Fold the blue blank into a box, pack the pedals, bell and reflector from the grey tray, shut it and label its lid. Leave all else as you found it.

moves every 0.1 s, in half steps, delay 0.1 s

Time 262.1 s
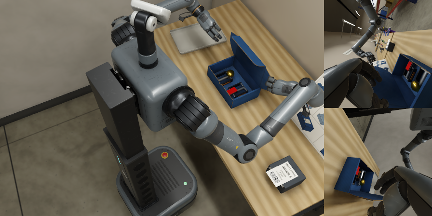C558 R616798464514564575402500519040t517518623i526575625m506575624r485576621e561784381 L552796547564577494477526594040t517482624i526425625m506425624r487460567e437772541

L500506521518528483500
L500506521521526482500
L499506522521526482500
L499508522518528483500e522490510
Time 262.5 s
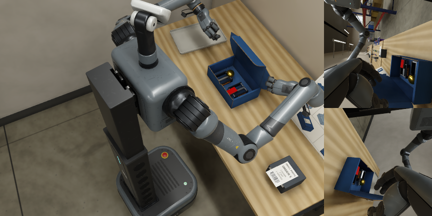C558 R616798465514564575402500519040t517518623i526575625m506575624r485576621e561784381 L552797551572569491500513599040t517482624i526425625m506425624r487460567e442772542

L501508519517526484500
L502504513512516491500
hold
hold
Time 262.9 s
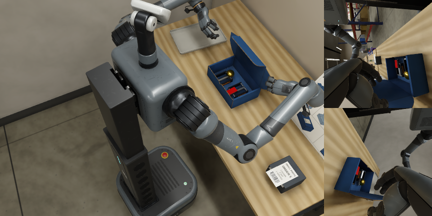C558 R616798465514564575402500519040t517518623i526575625m506575624r485576621e561784381 L553798555577562485519500598040t517482624i526425625m506425624r487460567e446771543

hold
hold
hold
L498500499
hold
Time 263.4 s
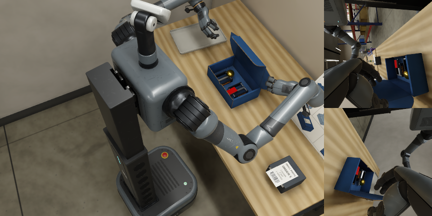C558 R616798464514564575402500519040t517518623i526575625m506575624r485576621e561784381 L553798555577562485519500598040t517482624i526425625m506425624r487460567e447771543

hold
hold
Re504494493
Re515480472
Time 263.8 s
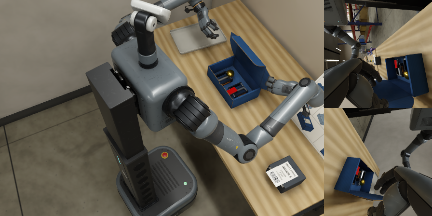C558 R616798465514564575402500519040t517518623i526575625m506575624r485576621e561784381 L553798555577562485519500598040t517482624i526425625m506425624r487460567e446771543

Re524466456
Re526458452
Re526454457
Re525452461
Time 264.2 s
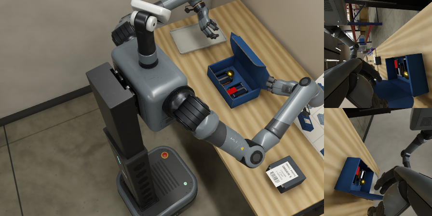C558 R616798465514564575402500519040t517518623i526575625m506575624r485576621e565777373 L553798555577562485519500598040t517482624i526425625m506425624r487460567e446771543

Re520460472
hold
hold
hold
